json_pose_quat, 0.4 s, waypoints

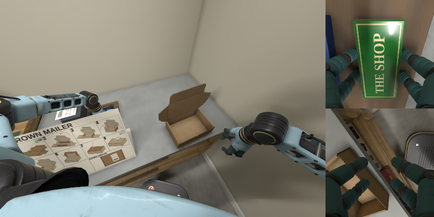R 359 -238 952, 17 0 -99, -99 0 -17, 31, tips 18 -24 131, 19 24 131, -19 24 131, -19 -24 131. L 430 467 807, 0 0 -100, -81 -59 0, 55, tips 18 35 131, 19 -36 131, -19 -36 131, -19 35 131. Base. Camera 127 16 1434, 61 12 -79, 20 -98 0
{"right": {"position": [0.359, -0.238, 0.952], "rotation": [0.060, -0.705, 0.704, -0.062], "gripper": 0.031, "thumb": [0.018, -0.024, 0.131], "index": [0.019, 0.024, 0.131], "middle": [-0.019, 0.024, 0.131], "ring": [-0.019, -0.024, 0.131]}, "left": {"position": [0.430, 0.467, 0.807], "rotation": [0.000, -0.890, 0.455, 0.000], "gripper": 0.055, "thumb": [0.018, 0.035, 0.131], "index": [0.019, -0.036, 0.131], "middle": [-0.019, -0.036, 0.131], "ring": [-0.019, 0.035, 0.131]}, "base": [0.000, 0.000, 0.000]}

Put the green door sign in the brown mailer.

{"right": {"rotation": [0.061, -0.705, 0.704, -0.062], "middle": [-0.019, 0.024, 0.132], "ring": [-0.019, -0.024, 0.132]}, "left": {"position": [0.430, 0.468, 0.842], "gripper": 0.040, "thumb": [0.018, 0.024, 0.129], "index": [0.019, -0.020, 0.128], "middle": [-0.019, -0.018, 0.128], "ring": [-0.019, 0.018, 0.128]}}
